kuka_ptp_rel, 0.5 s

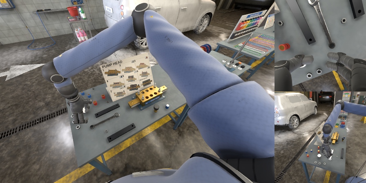R joints 101 -1 -108 105 -70 6 27, 579 212 74, 0 0 -100, -98 20 0, 36, tips 0 -30 158, 15 29 161, -15 29 161. Torso joints 719. Base. Head -15 46. Camera 135 -23 696, 67 -18 -72, -26 -97 0

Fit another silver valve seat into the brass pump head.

PTP_REL {A1 -1.65, A2 -7.35, A3 0.70, A4 -6.48, A5 -0.34, A6 0.72, A7 3.63}
GRIP(35.8)
